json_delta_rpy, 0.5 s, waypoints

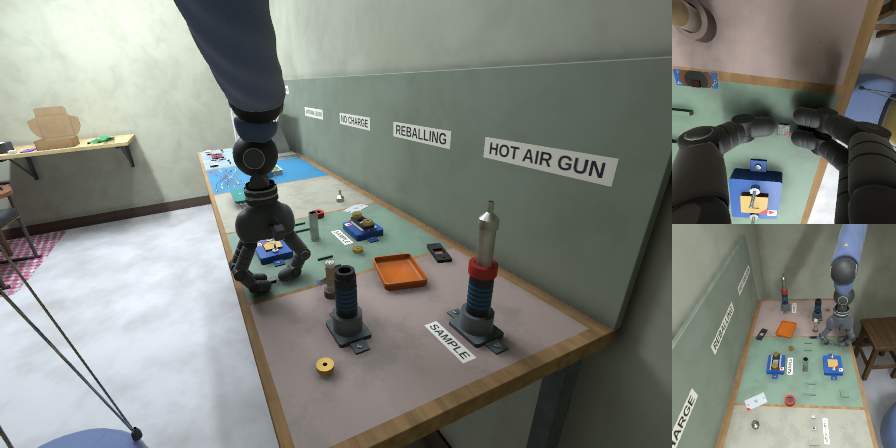R 632 -256 2, -1 1 -100, -100 6 1, 18, tips 0 -21 158, 15 20 160, -15 20 160. Base. Camera 465 -853 383, 43 81 -39, 87 -49 -6

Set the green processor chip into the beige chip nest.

{"arm": {"position": {"x": -1.4, "y": 0.6, "z": 7.5}, "rotation": {"roll": 0.2, "pitch": -0.1, "yaw": -2.9}, "thumb": {"thumb_x": 0.0, "thumb_y": 0.0, "thumb_z": 0.3}, "index": {"index_x": 0.0, "index_y": 0.2, "index_z": 0.1}, "middle": {"middle_x": 0.0, "middle_y": 0.2, "middle_z": -0.4}}, "base": {"forward": 0.0, "left": 0.1, "turn_left": 0.0}}
